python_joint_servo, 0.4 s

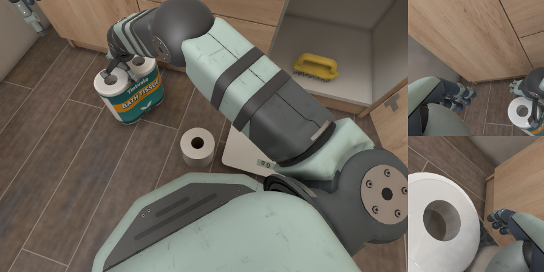R joints 107 -16 4 57 2 -18 -2, 662 -38 190, -6 -9 -99, 95 29 -9, 81, tips 12 -31 89, 18 110 90, 3 110 91, -10 111 88. L joints 156 11 46 91 43 -33 -3, 524 52 523, -8 -16 -98, -100 3 7, 81, tips 13 10 103, 18 -89 104, 3 -89 105, -11 -90 102. Torso joints 53. Camera 107 -28 764, 37 -20 -91, -47 -88 0
right.servo_j([1.876, -0.287, 0.064, 0.990, 0.032, -0.309, -0.039])
right.gripper.move(0.081)
right.move_thumb(0.012, -0.031, 0.089)
right.move_index(0.018, 0.110, 0.090)
right.move_middle(0.003, 0.110, 0.091)
right.move_ring(-0.010, 0.111, 0.088)
left.servo_j([2.715, 0.199, 0.805, 1.582, 0.756, -0.573, -0.057])
left.gripper.move(0.081)
left.move_thumb(0.013, 0.010, 0.103)
left.move_index(0.018, -0.089, 0.104)
left.move_middle(0.003, -0.089, 0.105)
left.move_ring(-0.011, -0.090, 0.102)
torso.move(0.053)

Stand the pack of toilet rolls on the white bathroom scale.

right.servo_j([1.856, -0.288, 0.061, 0.982, 0.035, -0.297, -0.040])
right.move_thumb(0.013, -0.031, 0.090)
right.move_index(0.018, 0.109, 0.090)
right.move_middle(0.004, 0.110, 0.091)
